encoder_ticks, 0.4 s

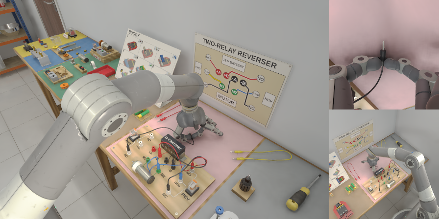R joints 20 42 27 83 -43 65 27, 712 -34 856, 9 -5 -99, 86 -49 10, 3, tips 0 -17 157, 30 117 163, 0 10 159, -30 118 162. Torso joints 649. Base. Camera 212 -388 1553, 52 54 -66, 70 -72 -3
2275,2527,2360,2996,1554,2787,2351,3,0,-17,157,30,117,163,0,10,159,-30,118,162,649,0,0,2048

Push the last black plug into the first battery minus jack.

2271,2491,2362,2968,1560,2855,2310,0,0,-14,156,30,111,168,0,4,157,-30,106,170,649,0,0,2048
